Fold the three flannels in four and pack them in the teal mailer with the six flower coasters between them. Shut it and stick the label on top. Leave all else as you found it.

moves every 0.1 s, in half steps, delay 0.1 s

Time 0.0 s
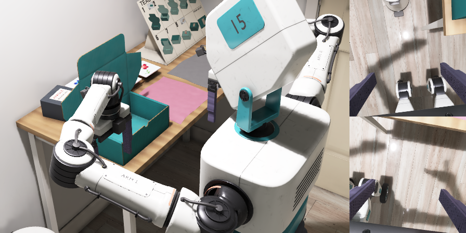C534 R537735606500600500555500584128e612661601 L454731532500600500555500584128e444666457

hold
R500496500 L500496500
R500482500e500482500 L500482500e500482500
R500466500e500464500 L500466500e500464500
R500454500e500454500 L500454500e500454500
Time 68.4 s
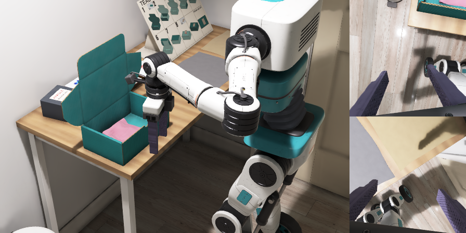C534 R584725754500600499597500525118e658664740 L487731555500600500527500596079e538666500

B500500557
R498500500 B500500565
L502500499 B500500570
B500500574
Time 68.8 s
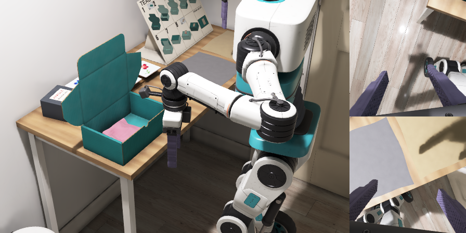C534 R562725751500600499591500541118e637664751 L500731539500600500510500599079e560666494

L500500500500498500500 B500500577
B500500578
B500500577
B500500574
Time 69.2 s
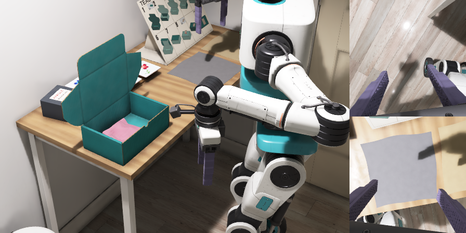C534 R533725742501600499579500561118e605664759 L522731521499600500486500599079e591666491

B500500569
B500500563
B500500556
B500500547
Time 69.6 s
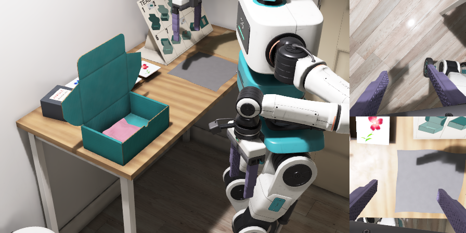C534 R507725726501600500563500578118e570664759 L547731508499600500464500593079e624666496

B500500537
R501500502 B500500526
L498500501 B500500515
R501500502 L498500501500502498500 B503500505
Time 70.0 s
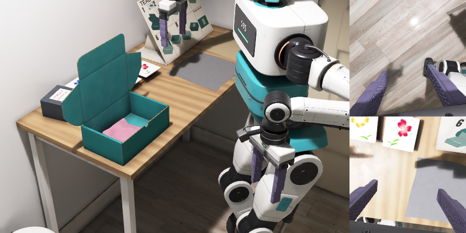C534 R497725718501600500555500583118e560664757 L559731505499600500455500589079e634666499

B514500500
B529500499
B542500500
B546500500
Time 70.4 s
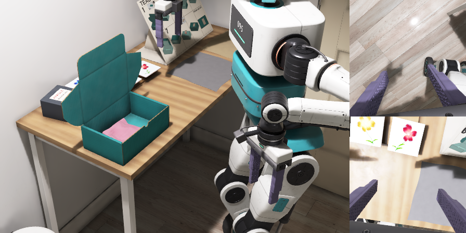C534 R491725716500600500555500584118e554664756 L554731504500600500455500589079e628666498

B542500501
B529500501
B512500500
hold
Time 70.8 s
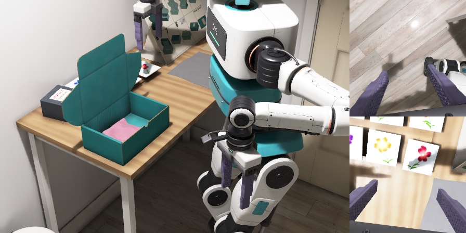C534 R472725712501600500554500584118e535664752 L535731499501600500455500589079e610666494

hold
hold
hold
hold
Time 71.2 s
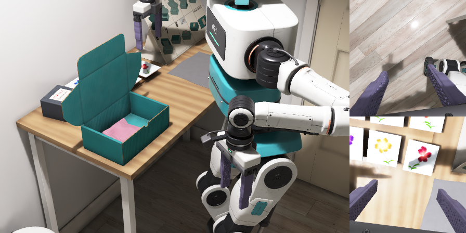C534 R473725712501600500554500584118e536664752 L536731500500600500455500589079e611666494

hold
R487510513500500500497
R473520527500500500496
R461528536
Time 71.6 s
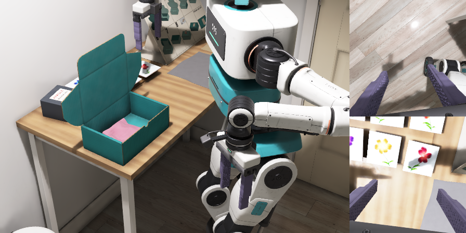C534 R472726713501600500554500584118e536664752 L536731500500600500455500589079e611666494

R453532545
R447538551
R444542555501500502495
R439542558
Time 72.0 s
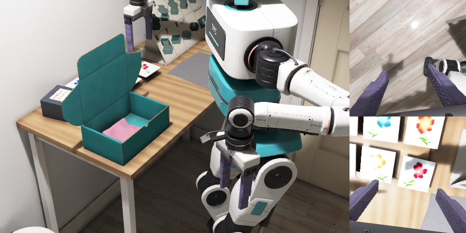C534 R461734724501600499554500584109e529665751 L536731500500600500455500589079e611666494

R439544560
R439546558
R442546554501502502500
R450550546
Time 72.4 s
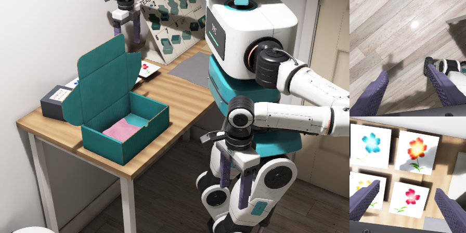C534 R448744737501600499555500584109e519667749 L536731500500600500455500589079e611666494

R462554539
R470546530
R476536523
R485520511
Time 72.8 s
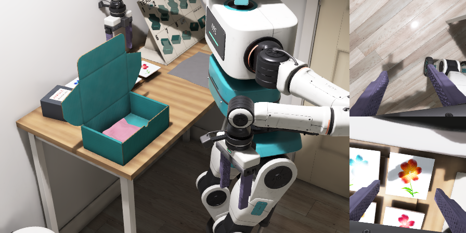C534 R441754744501600499555500583109e513670747 L536731500500600500455500589079e611666494

hold
R500500500
hold
hold
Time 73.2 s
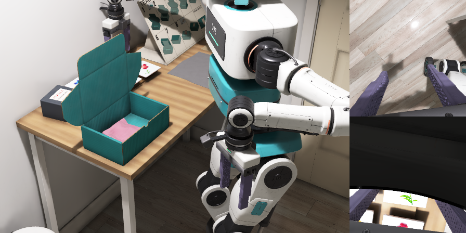C534 R439756745500600500555500583109e512671747 L536731500500600500455500589079e611666494

R500508502
R499518504
R498526501
R498530501
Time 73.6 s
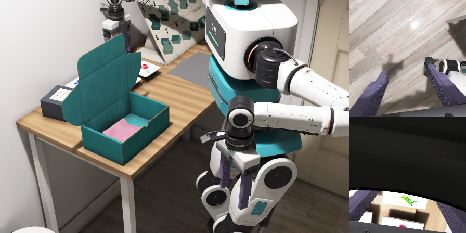C534 R439758746500600500555500583109e511671746 L536731500500600500455500589079e611666494

R500528500
R500522500
R500512500
R500504500
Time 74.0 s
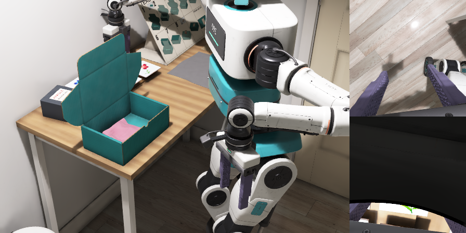C534 R438764746500600500555500583109e509673746 L536731500500600500455500589079e611666494

hold
hold
R500500502500500500479
hold
hold
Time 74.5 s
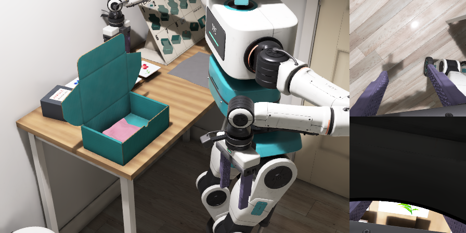C534 R438765746500600500555500583109e509673746 L536731500500600500455500589079e611666494

hold
hold
hold
hold
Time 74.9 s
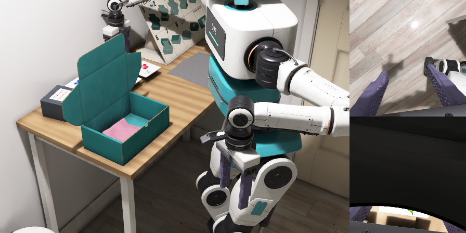C534 R438765746500600500555500583099e509673746 L536731500500600500455500589079e611666494

hold
R500482498
R503462495
R509450488
R517446479
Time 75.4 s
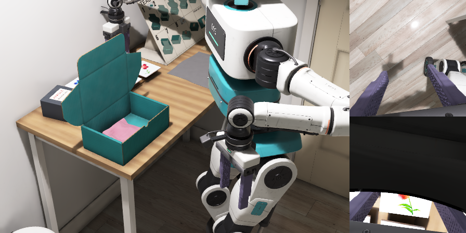C534 R439759745500600500555500583099e511672746 L536731500500600500455500589079e611666494

R530444470
R540448460
R546450453
R549456448
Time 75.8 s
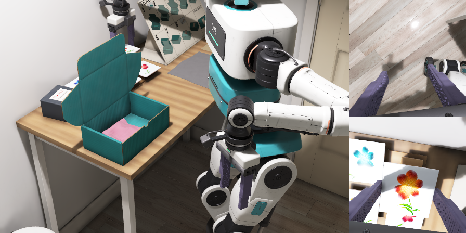C534 R446748738499600501555500583099e518668749 L536731500500600500455500589079e611666494

R552466444
R554478445
R551484448e529496507
R546486451e523502505
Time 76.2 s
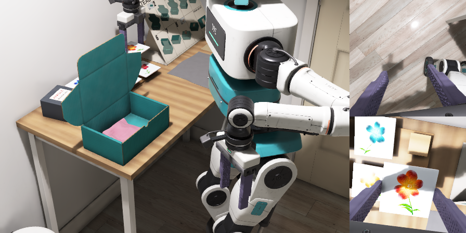C534 R457741726499600501555500583099e527665751 L536731500500600500455500589079e611666494

R538488460
R530492470
R517496481
R506498493
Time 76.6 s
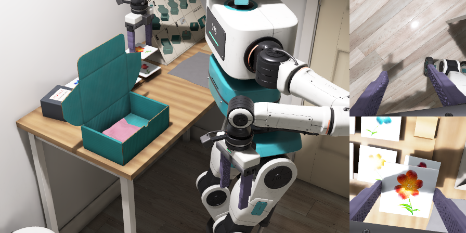C534 R465739718500600500555500583099e532665752 L536731500500600500455500589079e611666494

hold
hold
B495500500
B484500500
B473500500
